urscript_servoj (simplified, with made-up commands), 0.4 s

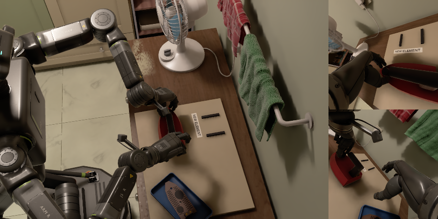R joints 86 63 -91 121 40 -38 53, 512 -170 157, 34 18 -92, 82 43 38, 80, tips 15 -1 125, 24 94 125, 6 94 125, -10 40 66, -22 39 59. L joints 96 14 -106 93 59 -91 118, 521 48 79, 0 -1 -100, -81 -58 0, 34, tips 14 -23 124, 23 -72 126, 6 -72 125, -10 -40 63, -21 -39 57. Torso joints 285. Camera 421 -836 1343, 6 58 -82, 98 -19 -6
right: servoj([1.5062, 1.1012, -1.5946, 2.1042, 0.6981, -0.6666, 0.9324])
right: rq_move(44)
right: set_thumb([0.015, -0.001, 0.125])
right: set_index([0.024, 0.094, 0.125])
right: set_middle([0.006, 0.094, 0.125])
right: set_ring([-0.010, 0.040, 0.066])
right: set_little([-0.022, 0.039, 0.059])
left: servoj([1.6675, 0.2459, -1.8509, 1.6227, 1.0210, -1.5843, 2.0635])
left: rq_move(165)
left: set_thumb([0.014, -0.023, 0.124])
left: set_index([0.023, -0.072, 0.126])
left: set_middle([0.006, -0.072, 0.125])
left: set_ring([-0.010, -0.040, 0.063])
left: set_little([-0.021, -0.039, 0.057])
set_torso([0.285])

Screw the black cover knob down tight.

right: servoj([1.5074, 1.1002, -1.5935, 2.1063, 0.6977, -0.6697, 0.9337])
left: servoj([1.6176, 0.1340, -1.7944, 1.4315, 1.1308, -1.7899, 2.3020])
left: rq_move(195)
left: set_thumb([0.015, -0.030, 0.123])
left: set_index([0.024, -0.065, 0.125])
left: set_middle([0.006, -0.067, 0.125])
left: set_ring([-0.010, -0.040, 0.065])
left: set_little([-0.021, -0.040, 0.059])
